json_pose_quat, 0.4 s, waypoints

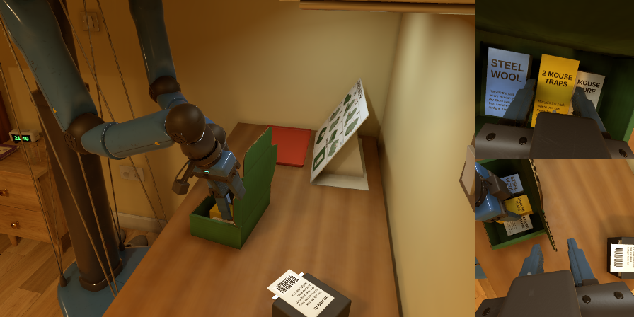R 576 -168 212, 20 44 -87, 98 -14 16, 38. L 503 -22 44, 26 0 -97, 3 -100 0, 57. Base. Camera 900 -816 679, -38 80 -47, 90 43 0
{"right": {"position": [0.576, -0.168, 0.212], "rotation": [0.101, -0.717, -0.650, -0.231], "gripper": 0.038}, "left": {"position": [0.503, -0.022, 0.044], "rotation": [0.000, -0.991, -0.015, -0.131], "gripper": 0.057}, "base": [0.000, 0.000, 0.000]}

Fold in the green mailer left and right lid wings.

{"left": {"position": [0.501, -0.015, 0.097], "rotation": [-0.003, -0.991, 0.002, -0.135], "gripper": 0.050}}
